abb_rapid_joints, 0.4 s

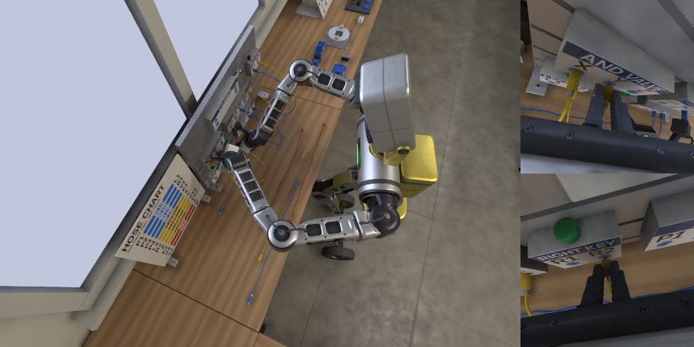R joints 98 21 -124 88 -125 59 -78, 590 -136 79, 60 -16 -78, -26 -97 0, 12. L joints 90 20 -91 76 -103 46 -125, 621 -21 203, 52 -48 -71, -23 -88 42, 11. Torso joints 363. Base. Camera 330 456 1155, 11 -39 -91, -99 -14 -6
T_ROB_R: MoveAbsJ [98.1,21.0,-124.4,88.2,-125.5,58.7,-78.4], vmax, fine, tool0;
T_ROB_R: g_MoveTo 11.5;
T_ROB_L: MoveAbsJ [89.6,20.1,-90.6,75.9,-103.0,45.7,-124.9], vmax, fine, tool0;
T_ROB_L: g_MoveTo 11.2;
Set_torso [362.7];
Set_base [0.0,0.0,0.0];

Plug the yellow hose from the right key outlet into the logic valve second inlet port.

T_ROB_R: MoveAbsJ [97.2,20.3,-124.2,84.2,-125.1,56.8,-80.7], vmax, fine, tool0;
T_ROB_R: g_MoveTo 0.4;
T_ROB_L: MoveAbsJ [88.9,17.5,-90.0,70.5,-101.7,44.7,-128.3], vmax, fine, tool0;
T_ROB_L: g_MoveTo 0.0;
